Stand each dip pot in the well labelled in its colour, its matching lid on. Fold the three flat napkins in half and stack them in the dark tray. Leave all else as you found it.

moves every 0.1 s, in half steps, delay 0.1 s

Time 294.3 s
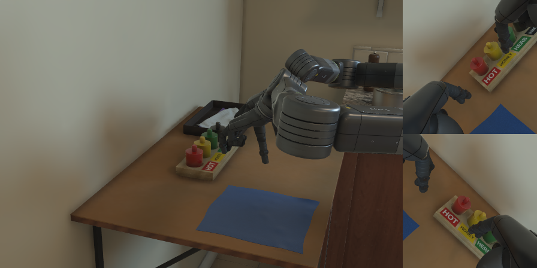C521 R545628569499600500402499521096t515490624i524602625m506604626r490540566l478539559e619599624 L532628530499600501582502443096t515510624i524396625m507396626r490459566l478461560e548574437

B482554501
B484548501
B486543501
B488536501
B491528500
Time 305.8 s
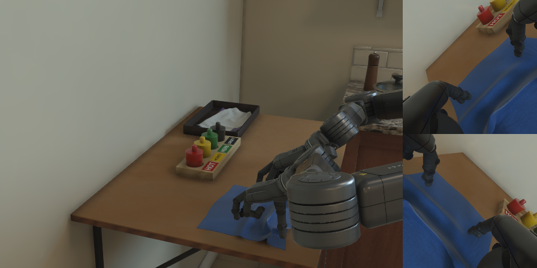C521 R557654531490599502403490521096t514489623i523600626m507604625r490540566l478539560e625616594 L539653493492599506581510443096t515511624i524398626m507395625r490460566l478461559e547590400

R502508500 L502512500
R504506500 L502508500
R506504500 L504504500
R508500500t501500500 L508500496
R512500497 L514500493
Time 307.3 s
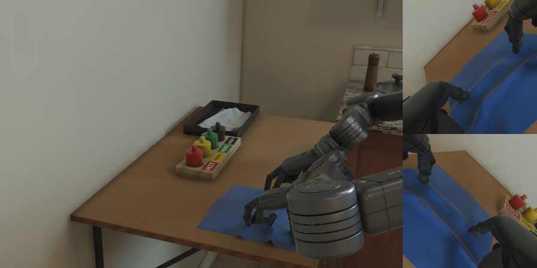C521 R564656530490600502403490521096t515490623i523600626m507604625r490540566l478539560e628617595 L547655490492599506581510443096t515510624i524398626m507395625r490460566l478461559e548592399

R510498497t501503501 L512500495t501503499
Rt501504502
R504500500t501503501
Rt501501500
Lt500502499
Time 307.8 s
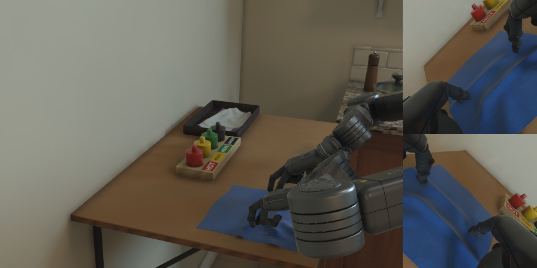C521 R565655529490600502403490521094t515494624i523600626m507604625r490540566l478539560e628617595 L548656489492599506581510443096t516511623i524398626m507395625r490460566l478461559e548592399

L502500500
R504500502
R508500504 Lt500501500
R514500503
R516500503 Lt499500499
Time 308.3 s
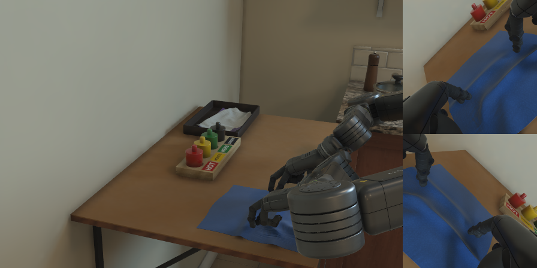C521 R566655530490600502403490521092t517495624i523600626m507604625r490540566l478539560e629617596 L548656489492599506581510443096t516511623i524398626m507395625r490460566l478461559e548592399

R518500505
R518500505 Lt499500499
R516500505 Lt500499500
R512500503t498498500 Lt501497501
Lt500495501
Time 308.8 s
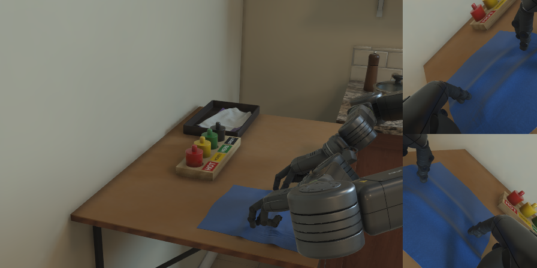C521 R569655531490600502403490522091t517496624i523600626m507604625r490540566l478539560e631617597 L548656489492599506581510443096t515511622i524398626m507395625r490460566l478461559e548592399

R504500502 Lt500494501
Lt500495501
Rt497497499
Lt500497501
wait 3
Lt500497500
hold
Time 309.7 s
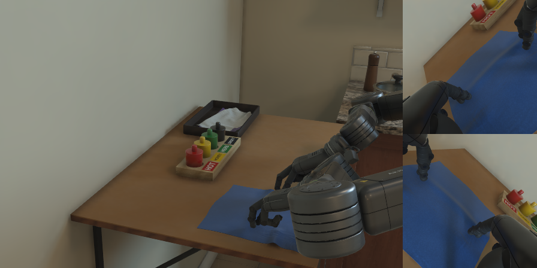C521 R570655531490600502403490522091t516496624i523600626m507604625r490540566l478539560e631617597 L548656489492599506581510443096t516508623i524398626m507395625r490460566l478461559e548592399

hold
hold
Rt497498500
hold
Rt497498499
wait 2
Rt498499500
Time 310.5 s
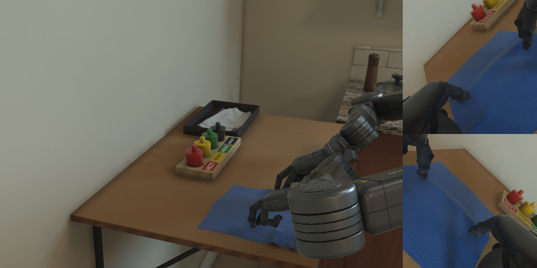C521 R570655531490600502403490522092t515495624i523600626m507604625r490540566l478539560e631617597 L548656489492599506581510443096t516508623i524398626m507395625r490460566l478461559e548592399

R502500500t498500500 Lt499499501
hold
Rt498499500
Lt499498500
hold
hold
Rt499498499
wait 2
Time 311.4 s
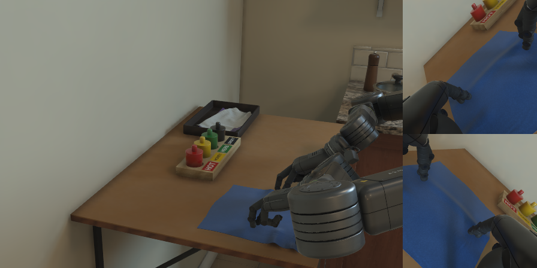C521 R570655531490600502403490522092t515496624i523600626m507604625r490540566l478539560e631617597 L548656489492599506581510443096t515507623i524398626m507395625r490460566l478461559e548592399

Rt499499500
hold
Lt500498501
hold
Lt500498500
Rt500498499 Lt500499500
hold
Lt500498501
Rt500499500
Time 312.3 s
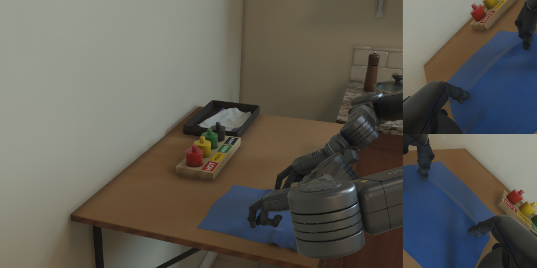C521 R570656531490600502403490521092t515495623i523600626m507604625r490540566l478539560e631617597 L548656489492599506581510443096t515508623i524398626m507395625r490460566l478461559e548592399

Lt500498500
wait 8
Rt501499500
R500496500t500500501i500502500m500498500 L500496500t500497501i499500500m500502500
R500488500 L500486500i499500500
R496480502t500501502i500499500m500496500 L498480502t500496502i500502500m500504500
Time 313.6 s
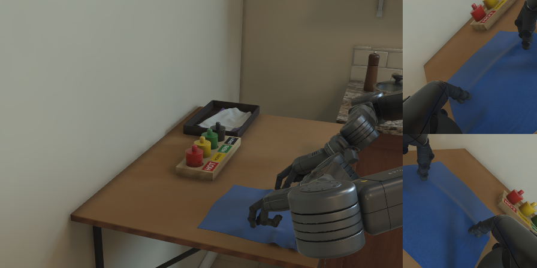C521 R570655531491600502403490521092t516495624i523602626m507603625r490540566l478539560e631617597 L548655489492599506581510443093t515506624i523398626m507397625r490460566l478461559e548592398

R486478505t500502501m499500500 L490478507500500500500t500499501i501502500m500505500
R476482509500500498500t500509501i500497501m500497500r500500499l501500499 L483484513498500498500t499496501m500505500
R467490512t500501499i500497500m500497500r500500501l501500500 L475490517498500496500i500498499m500505500
R463496512500500496500t499500499i500492500m500491500 L473496519498500496500t500496500i500501498m500505500
R463502512500500496500t499499499i500492499m500495500r500500501 L471500520498500496500i500503498m500505500
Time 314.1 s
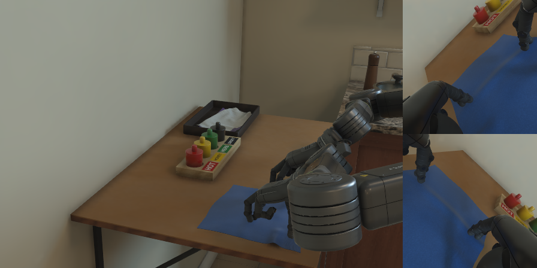C521 R564652533492600502403492521083t515499625i523596626m506598625r490540566l479539560e629614597 L544652492494600505582508443082t515501625i523404627m507404625r490460566l478461559e547590400

R463500512498500496500t500503500i500491499m500493500 L471500520t500494500i500492498m500505500e493486518
R463500514498500496500t500504500i500498500m500495500 L471500518498500496500t500497500m500505500e495490516
R465500512498500496500t500507500i500496500m500495500 L473500517t500494500m500505500e495492516
R469504512t500503500i500496500m500495500 L477504515498500496500t500498500m500505500
R474510507500500498500t500503500i500497500m500495500 L481508511t500498500m500505500
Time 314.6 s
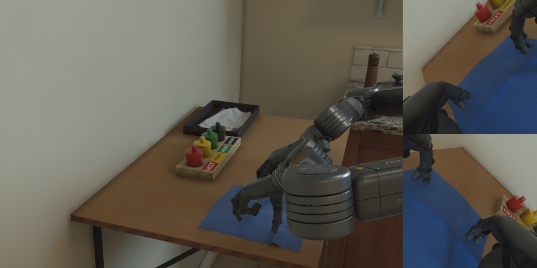C521 R555653535496600501402496521068t515505625i523587626m506589625r490540566l479539560e626613596 L537653496496600503582505443075t515495625i523397625m506412625r490460566l478461559e546588404

R486512507t500503500i500498500m500495500 L490512507t500498500
R496514502m500497500 L496514502
R502514500t500499500i501500500m500499500 L502514500
R502512500t500508500i500496500m500495499r500500498l500500499 L502510500t500498500
Rt500502500i500499500m500500499r499500500l499500500 L502506500t500497500i500502501m500503500
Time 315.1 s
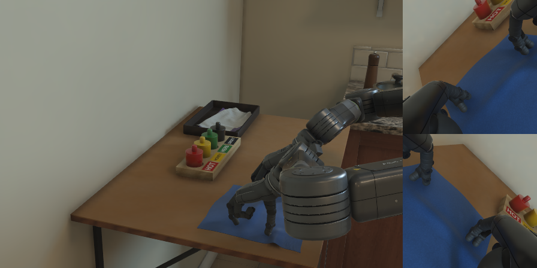C521 R553656536496600501402496521062t515507625i524585626m506584625r490540566l479539560e626614595 L535656497497600503582504443072t515493625i523397625m506415625r490460566l478461559e546590405

R502504500t500507500i500497500m500497500r500500499l500500499 Lt500502500i500499500m500501500
Rt500501500i500501500m500503501r500500501l500500501 Lt500498500i500505500
Rt500501500l501500500 Li500510500m500499500
Rm500502500 Lm500499500
Rt501502500
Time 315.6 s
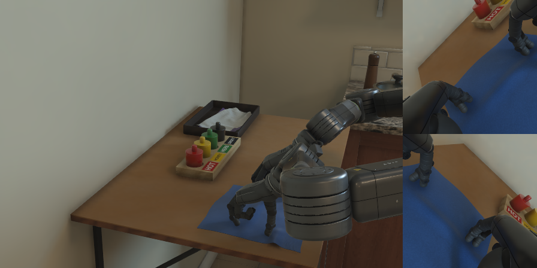C521 R553656536497600501402497521062t514508624i524584626m506585626r490540566l479539560e626614595 L535656497497600502582504442066t515493625i523408627m506416625r490460566l478461559e546590405

L502502500i501505499
Rt501503500 Lt501495500i501500500m500504500
Lt501481498i500506500m500511498r500500498l501500498
Lt503468495i499512500m499517496r500500497
Rt501504500i500498500m500498500 L498502500t502472495m500513497l501499497
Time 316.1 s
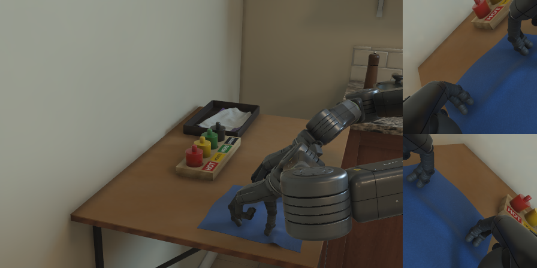C521 R553656536497600501402497521061t515508624i524584626m506584625r490540566l479539560e626614595 L536656497497600502582504442043t515479624i524415626m506426624r490460564l479461558e546590405

R498502502t501505500r500500499 Lt500510501i500502500m500492502r500500502l500500502
Rt501513499i500495499m500494499r500500497l500500498 L496498500t499519503i501500500m500489503r500500502l500500502
R496502502t500501500i500498500m500497500r499500500l499500500 L496498500t499519503i501498500
R496502504t501511500i500496500m500495500r500500499l500500499 L496500500i500502500m500499501r500500501
R494502504t500501500i500498500m500499500r500500502l500500501 L496502498t499507500m500501500
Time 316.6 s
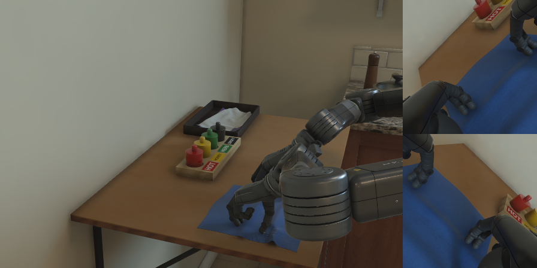C521 R553656536497600500402497521055t515509624i523580625m506579625r490540565l478539559e625614595 L534656498497600503582504443047t516482624i524420626m506420625r490460566l479461559e546590405

Rt500510500i500497500m500497500r500501500l501500500 L496502498t499503501i500504500m500503500
R494504504t501522497i499492499m500493498r500501498l500501498 Lt499496500i500502499m500502499r500500499
Rt499503500i500499500m500499500r500500501l500500501 L496502498498500500500t499489499i500504499m500504499r500500498l500500498
R494504504t500511499i500495499m500496499r500499500l501500500 Lt500479496i499507499m500507498r500500497
R494502504t499498501i501499501m500500502r500499502l500499502 L492502500t500479495i499508499m500508498r500500497l501500497
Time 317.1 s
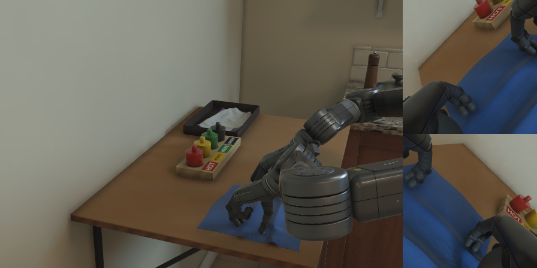C521 R552656537496600500402496521043t516517624i523574625m506575624r490540565l479539559e625613595 L533656497497600502582504443034t516474623i524426625m506426624r490460564l479461558e546590405

R494502504t500508499i500497500m500497500r499500500l501500500 L494500500t501476493i499512498m500512497r500500497
R494504504t501523496i499492499m500492498r500501498l500500498 L494498500t500491498i500507499m500506499r500500497l501499498
R496504504t502537490i498485496m500485495r500500497 L496498500t498516504i501498501m500497502r500500504l500500503
R496502504t503533489i499485496m499486495r500500497l501500497 L496498502t498519506i501496502m500496503r500500502l500501503
R498500502t502521492i499487497m499488497r500500497l501501497 L498498502
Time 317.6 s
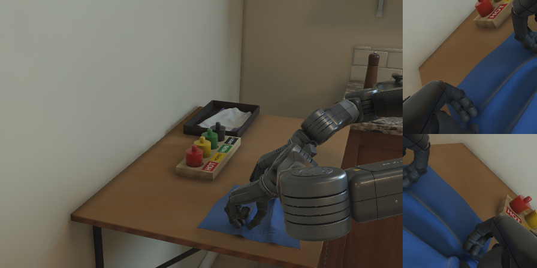C521 R550657538497600501402496521000t517546617i522560622m506561621r490540563l479539557e625613595 L532657498497600502582504443022t515468623i524432625m506431624r491460564l479461558e546590405

R498498502t500506499r500500497 L498498500t500504502i500501501m500501501r500500502l500500501
R498498502t500502500i500494499m500496500r500500497l500500498 L498500498t500498500i500502500m500502500r500500502
Rt499500502i500496500m501497501r500500497l500500498 Lt501489497i499506498m500505498r499499499l500499499
R498498500t499496502i500497500m501499501l500500498 Lt499502501i500501500m500502500r499500500l500500501
R500498500t499494503i500498500m500500501r500501497l500501498 L500500500t499505501l500500501
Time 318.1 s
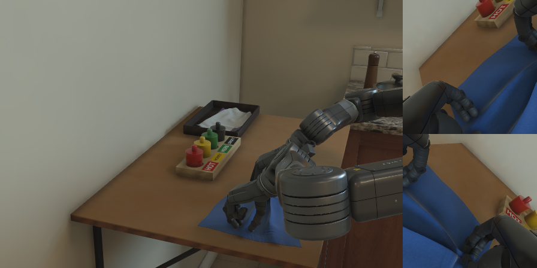C521 R549657538496600501402496521000t517544620i523558624m506558623r490540559l479540553e625613595 L531657498497600502582504443015t516465622i523436625m506435624r490460565l479461559e546590405

Rt499494503i500499501m500500501l500501498
Rt499494503i501501501m500501501r500502499l500501499 Lt499508501
Rt499494502m500501501r500501501l500500501 Lt499508501
Rt499495502m500501501r500501503l500500502
Ri500501501r500500503l501499503 Lt500507501
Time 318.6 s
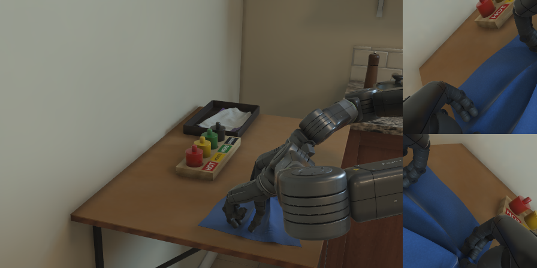C521 R549656538496600501402496521004t516539622i524558624m506559624r490542558l478541553e625613595 L531656498497600502582504443023t515471624i524433626m506434625r490460566l479461560e545590405

Rt499495502r500499503l501499503 Lt500506502
Rr500500502
Rt499494501i500501500m500501500r500500502l500500502 L502496502t500506502
Rt499494501i500502500m500502500r500500502l500500502 L500492504t500508501i500498500m500498500
Rt499493501i500504500m500503500l500499504 L504484506500500502500t500509500m500497500
Rt499496502i500501500m500500501r499500502l500499503 L506480504502500504500t500503500i500499500m500499500
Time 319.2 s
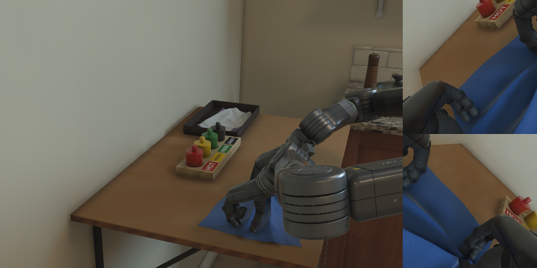C521 R549656538496600501402496521008t516537623i523559625m506560625r490541563l479540557e625613595 L530656498497600502582504443030t515478625i524433626m506433625r490460566l479461560e545589406

Rt499495502m500501501r500499503 L510482499t500501499i500496500m500496500
Rt500502500i500496499m500497499r500499502 L510486497502500504500t500497499i500497499m500498500
Rt501512496i499491498m500492497r500500499l501501498 L510490499502500504500t500502499i500494499m500493500
Rt502520492i498487496m500488495r500500497 L510494499504500504500t500500499i500498500m500498500
Rt502520491i498489496m499490495l501500497 L512498499t500506500i500493500m500493500
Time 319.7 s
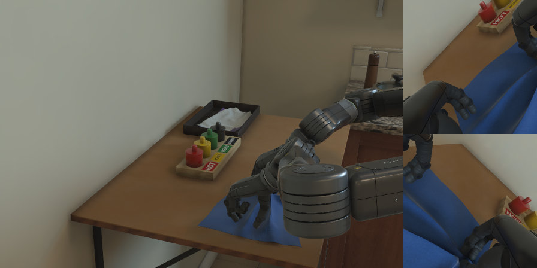C521 R549657538496600501402496521000t516542622i523556624m506557624r490541564l479539558e625613595 L532653498494600504582507443038t515480624i524427625m506427625r490460566l479461560e546589405

Rt499494502i500502501m500502501r500500502l500499502 L510498497502500502500t500502500i500497500m500498500
Rt500503499i500498499m500498500r500500502l500500501 L510498499t500507500i500493500m500493500
Rt501511496i499494498m500495499r500501499l500501499 L510500499t500502500i500499500m500498500
Ri499493498m500494498r500500497l501500497 L510500499t500507500i500494500m500493500
Rt500509497i499495498m500496498l501500497 L510502499t500502500i500499500m500499500
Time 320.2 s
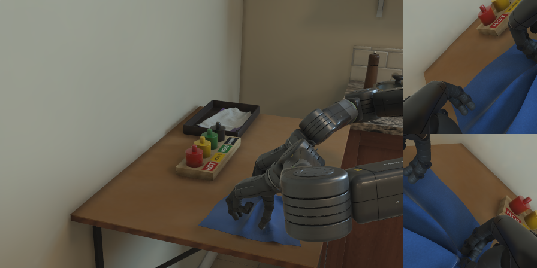C521 R549657538496600501402496521000t516542622i523555624m506555624r490541563l479540557e625613595 L534653498493600505582509443049t515485624i524421625m506421625r490460566l479461560e546590405

Rt500507498i499496499m500497499r500500497l500500498 L508506500t500506500i500494500m500494500
Rt500504499i499497499m500498499l500500498 L506510500e498498504
Rt499502500i500498500m500499500r500500497l500500498 L504510500e498498504
Rt499501500r500501497l500501498 L502510500m500499500
Rt499499500i500499500 L502508500
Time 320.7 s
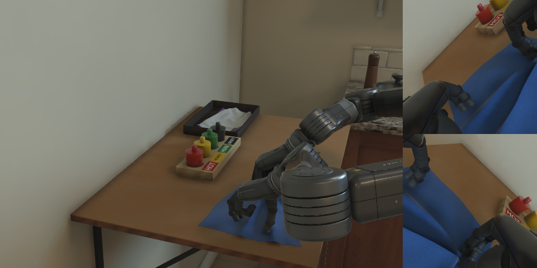C521 R549656538496600501402496521000t516542623i523555625m506555624r490541559l479540554e625613595 L535655498493600505582509443062t515491624i524415625m506415625r490460566l479461560e546590405

Rt499499501r499501500l500501500 L502506500
Rt499498501m500500501r499500502l500500501 L502502500
Rt499497501r500500503l500499502
Rt499497501r500499503l501499503
Rr500499503 Lt501500501
Rr500500503l501500502
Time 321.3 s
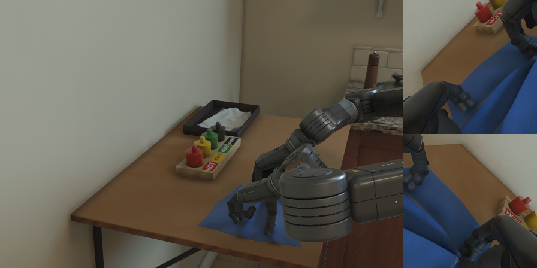C521 R549656538496600501402496521000t516541623i523555625m506555625r490541561l479540555e625613595 L535656498493600505582508443062t514492624i524415625m506415625r490460566l479461560e545590405

Rr500500502l500500502 Lt501497500i500502500m500501500
Rr500500502 L500504498t501492500i500504500m500503500r500499499l500500499
L498504500t501484499i500508500m500507499r500499498l500500497
Rt499497501 L494502500t502473496i499512499m500512498r500500497l501500497
Rr500500501l500500501 L492502500502500504500t502472495i499511499m500511498r500500497l501499497
L494502500t500506500i500498500m500499501r500500502l500500502
